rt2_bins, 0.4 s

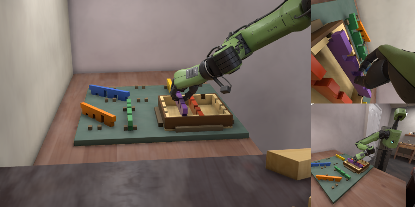R 313 -501 91, -40 -55 -73, 75 -66 9, 0, tips 23 40 125, 24 64 125, 6 43 74, -10 41 66. Base. Camera 1292 380 483, -67 -68 -30, -71 70 -1

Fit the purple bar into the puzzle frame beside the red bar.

0 128 128 116 133 131 128 255 128 128 128 128 128 128 128 128 128 128 128 128 128 128 128
